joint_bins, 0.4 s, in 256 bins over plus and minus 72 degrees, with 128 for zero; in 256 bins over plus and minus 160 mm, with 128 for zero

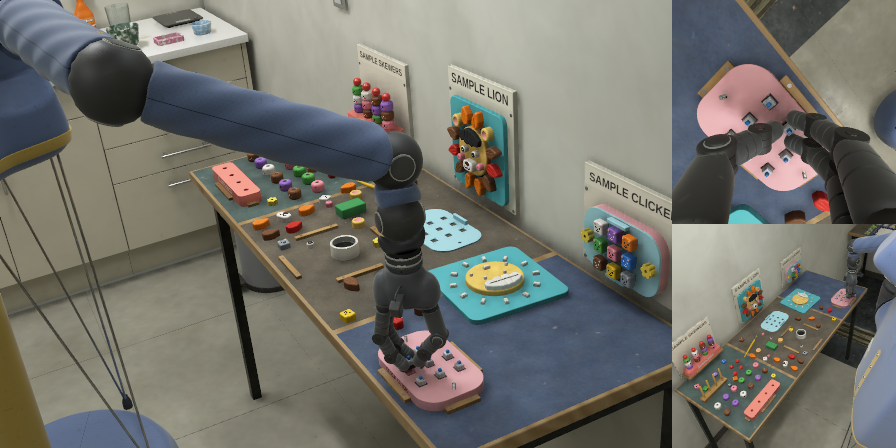R joints 93 106 -120 76 -64 5 -54, 258 -1027 853, 0 0 -100, -44 90 0, 1, tips 0 -12 177, 15 12 179, -15 11 178. Torso joints 822. Base. Camera -620 -1880 1735, 59 67 -45, 71 -70 -11

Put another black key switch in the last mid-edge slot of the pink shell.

128 127 125 127 131 129 129 0 128 128 128 128 128 128 128 128 128 128 128 128 128
